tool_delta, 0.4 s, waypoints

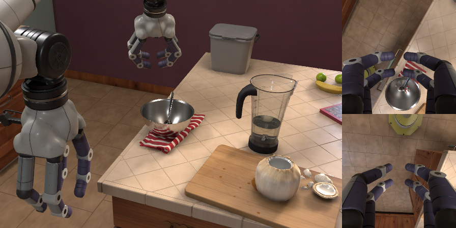R -231 606 718, 0 100 1, 25 -1 97, 40, tips 30 -33 234, 29 33 234, -29 33 234, -29 -33 235. L -54 615 1543, -3 95 32, 99 -2 15, 24, tips 29 25 211, 29 -25 211, -29 -24 210, -29 25 211. Camera 816, 1 48 88, 100 -2 0

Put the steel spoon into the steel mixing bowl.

R500500500501500500501t500500499i500501499m500500500r500500500 L534458470505483493501t500500501i500500500r500500500
